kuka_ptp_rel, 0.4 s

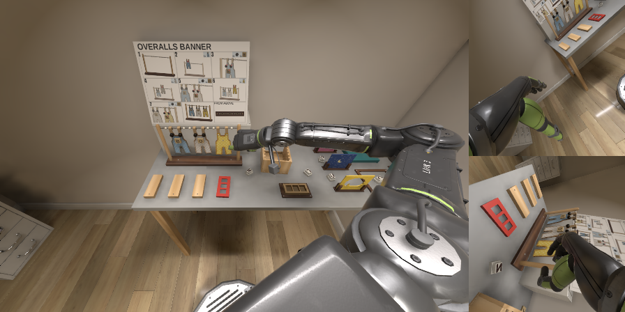R joints 80 80 -88 123 54 -39 -10, 487 -304 142, 52 -30 -80, 53 85 3, 15, tips 17 25 106, 17 66 108, 6 44 74, -10 40 66, -22 39 60. L joints 137 107 -108 104 106 -88 -32, 327 483 239, 0 -1 -100, -81 58 -1, 96, tips 15 12 123, 21 -106 124, 4 -106 125, -13 -107 122, -28 -104 102. Torso joints 440. Base. Head -30 44. Camera 92 -40 563, 63 -36 -69, -49 -87 0

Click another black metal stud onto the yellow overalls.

R: PTP_REL {A1 3.02, A2 -0.48, A3 2.21, A4 -16.43, A5 40.86, A6 -9.90, A7 -23.87}
R: GRIP(13.3)
R: SET_thumb({thumb_x 0.8, thumb_y 2.3, thumb_z -0.2})
R: SET_index({index_x 0.1, index_y 2.0, index_z 0.5})
R: SET_middle({middle_x 0.0, middle_y -0.6, middle_z 1.1})
R: SET_little({little_x 0.4, little_y -0.5, little_z 1.1})
